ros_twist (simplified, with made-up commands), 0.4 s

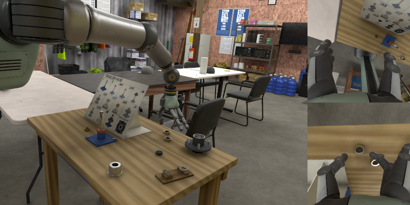R 698 -268 51, 0 0 -100, -23 -97 0, 55, tips 0 -38 145, 23 101 130, 0 35 147, -23 103 129. L 521 206 356, 0 0 -100, 0 -100 0, 126, tips 0 76 145, 23 -74 147, 0 -74 147, -23 -74 147. Base. Camera -287 -749 459, 84 48 -27, 51 -86 6

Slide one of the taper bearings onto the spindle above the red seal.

right_twist: {linear: {x: -0.002, y: -0.004, z: -0.013}, angular: {x: 0.00, y: 0.00, z: 0.00}}
right_gripper: {position: 0.053}
right_thumb: {thumb_x: 0.000, thumb_y: 0.006, thumb_z: 0.000}
right_index: {index_x: 0.000, index_y: -0.006, index_z: 0.004}
right_middle: {middle_x: 0.000, middle_y: -0.007, middle_z: 0.000}
right_ring: {ring_x: 0.000, ring_y: 0.000, ring_z: 0.000}
left_twist: {linear: {x: 0.000, y: 0.000, z: 0.000}, angular: {x: 0.00, y: 0.00, z: 0.00}}
left_gripper: {position: 0.126}
left_thumb: {thumb_x: 0.000, thumb_y: 0.000, thumb_z: 0.000}
left_index: {index_x: 0.000, index_y: 0.000, index_z: 0.000}
left_middle: {middle_x: 0.000, middle_y: 0.000, middle_z: 0.000}
left_ring: {ring_x: 0.000, ring_y: 0.000, ring_z: 0.000}
cmd_vel: {linear: {x: 0.000, y: 0.000}, angular: {z: 0.000}}
